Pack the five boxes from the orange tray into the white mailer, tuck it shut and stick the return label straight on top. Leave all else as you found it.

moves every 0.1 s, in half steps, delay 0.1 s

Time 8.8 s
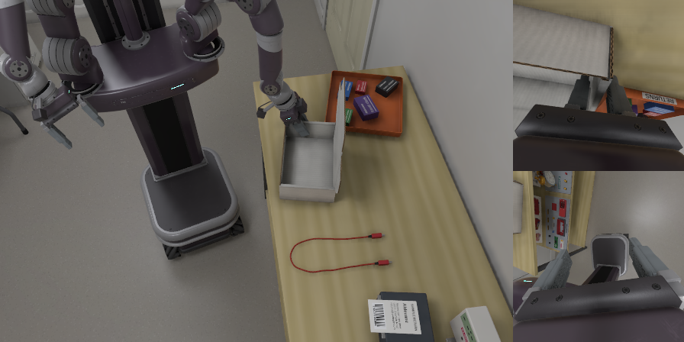C556 R369718430539591486416529455094e355615485 L520771474545589495511500599030e486651482

L498498501500500500494
hold
hold
L498498501500500500494
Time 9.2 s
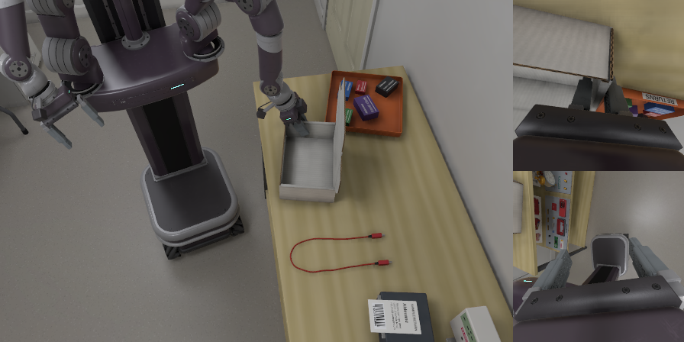C556 R369718431539591486416529455094e355615485 L520771474545589495511500599024e486651482

hold
L498498501500500500494
hold
L500498500500500500495
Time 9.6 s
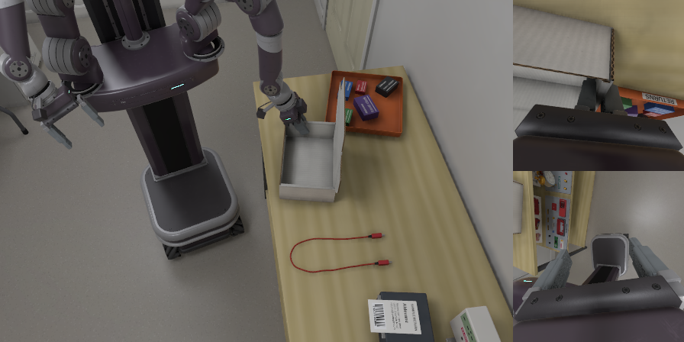C556 R369718431539591486416529455094e355615485 L520771474545589495511500599014e486651482

hold
hold
hold
hold
L499496480500498500500
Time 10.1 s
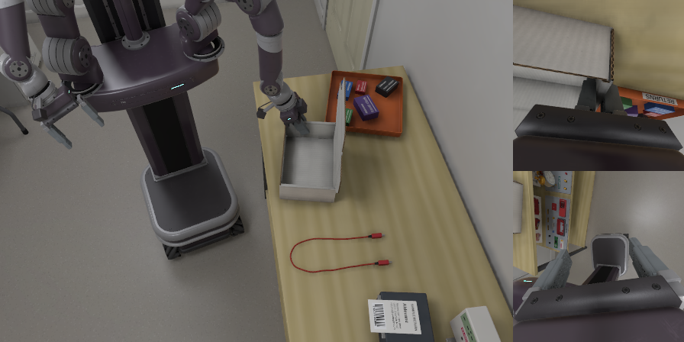C556 R369718431539591486416529455094e355615485 L520771474545589495511500599013e486651482

L499494458
L497494450499498498500
L497496450
L498496452498498501500
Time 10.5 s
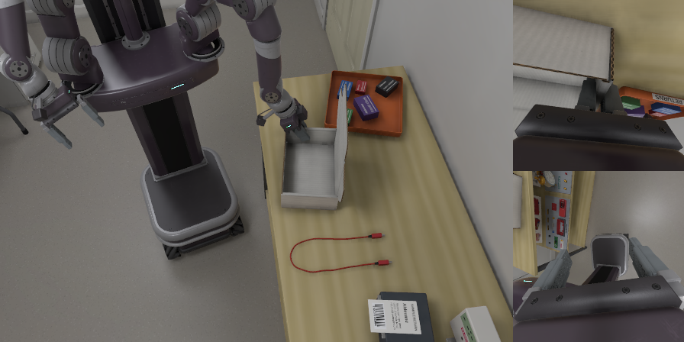C556 R369718430539591486416529455094e355615485 L520770465545589497509499600013e484651477

L498498456498498501500
L496500457
L498502461499498498500
L499502476
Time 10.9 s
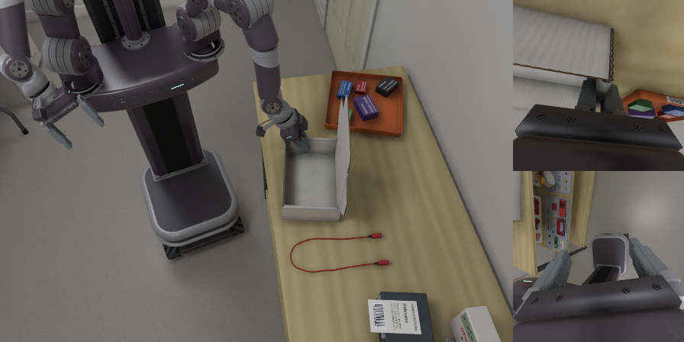C556 R369718431539591486416529455094e355615485 L519771456545589497507500600013e483652470

L499500494498500501500
hold
hold
hold
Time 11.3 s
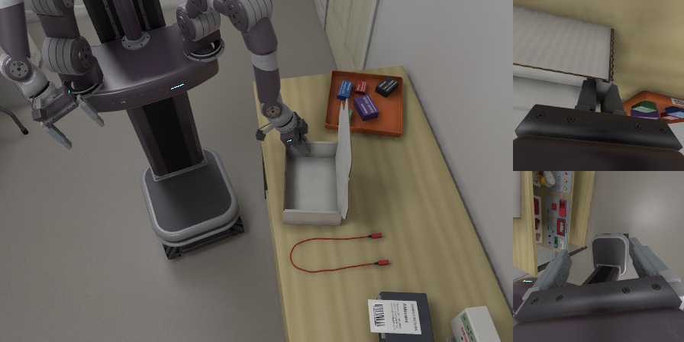C556 R369718431539591486416529455094e355615485 L520771454545589496507500600013e482653468

hold
L498498501500500500516
hold
hold
hold
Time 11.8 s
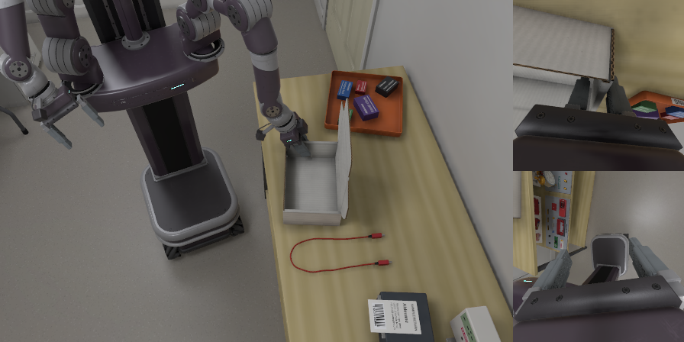C556 R369718430539591486416529455094e355615485 L519771454545589496507500600029e482653468

L501480502
L501444502
L498418501
L498408501
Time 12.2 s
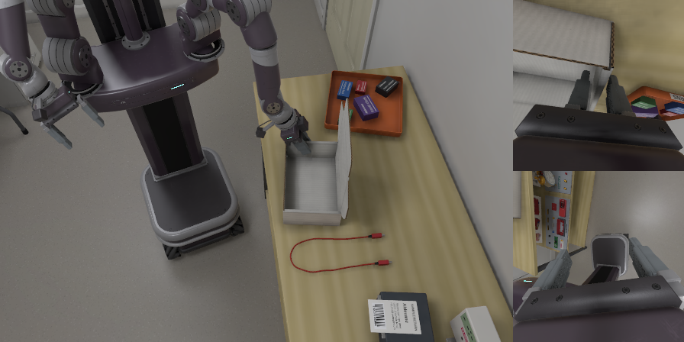C556 R369718430539591486416529455094e355615485 L520763454545589496507500600029e479644472

L499412507501502502512
L501422520499504503500
L506448546498506501531
L511486578497512499500
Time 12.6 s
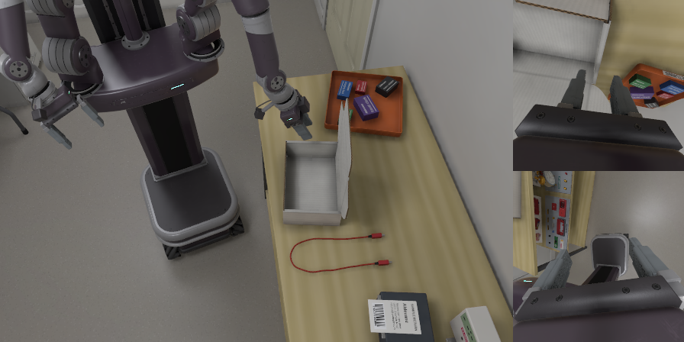C556 R369718430539591486416529455094e355615485 L519747455544589495509501600041e475633479

L519514594497514499517
L530520597498512501500
L540516594499510503504
L549510590500508504500
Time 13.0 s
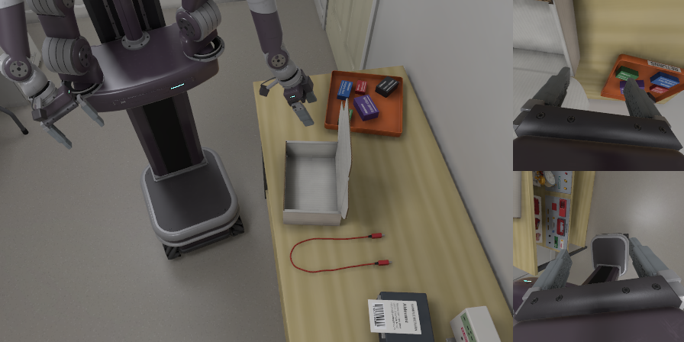C556 R369718431539591486416529455094e355615485 L524748474544589489518504598088e476633494

L549506581502506504500
L539504567503504501500
Re500498500 L534502557500504500500e465550541
Re500496500 L534502552498506501500e485540532
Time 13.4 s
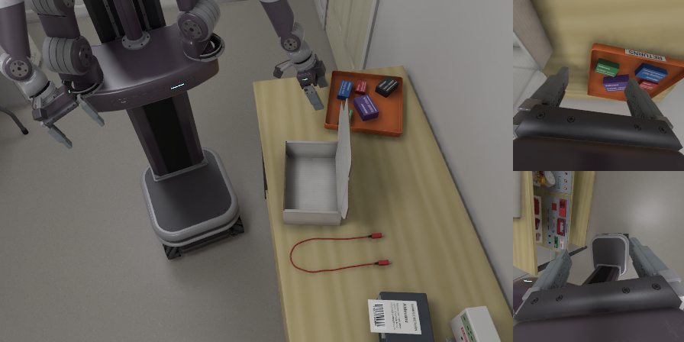C556 R369718431539591486416529455094e355615485 L533750490541591488523503597092e472641508

Re499496498 L545502560500506500500e516524526
L557506574503506501500e542516528
L562508585504506503500e559510530
Re499500498 L562508585506506503500e562512533
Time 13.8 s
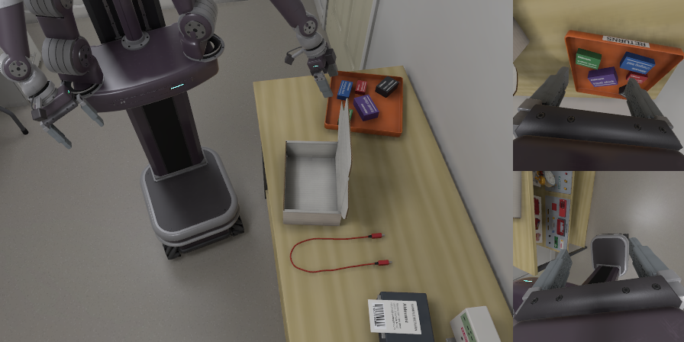C556 R369718431539591486416529455094e355614484 L542751503539591485527505596092e474648515

L556522577509506504500e563522530
L545538565510504506500e560532525
L528532542508502503500e541524515
L510512515504500500500e515510503
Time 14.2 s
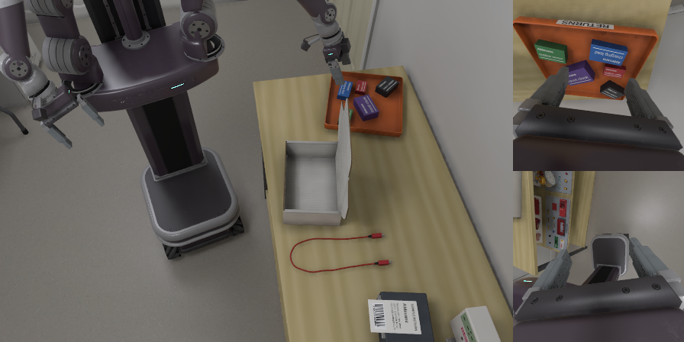C556 R369718431540591486416530455094e355614484 L554756520534593487532502595092e487652522

Le501500497
L496496497
L497500499
L503516496
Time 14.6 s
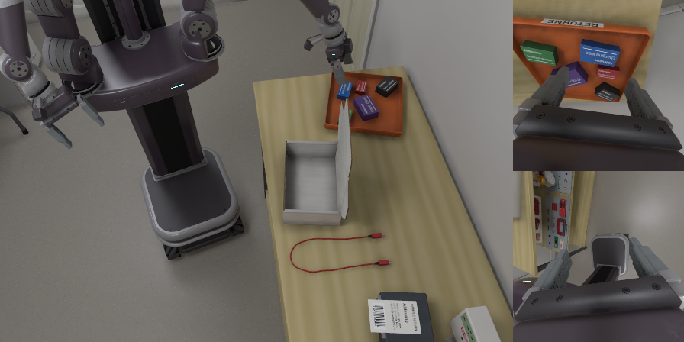C556 R369718431539591486416529455094e355614484 L555757522534593488532500595092e489654523

L506536495
L508548494
L508550494500498500497
L504542495
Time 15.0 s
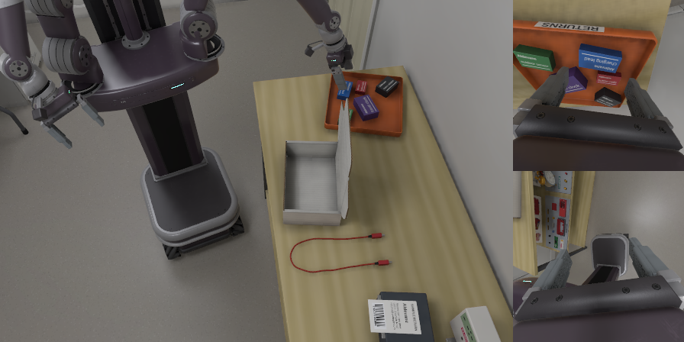C556 R369718431539591486416529455094e355614484 L557764521534593489532500595092e492659522

L501536497501500497497
L497532499
L496532500500500500500
L498520501
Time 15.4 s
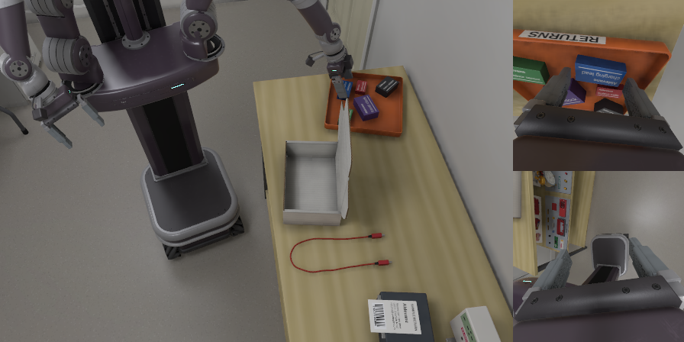C556 R369718431539591486416529455094e355614484 L558773521534593489531500595085e495666522

hold
hold
L497496499500500500495
hold
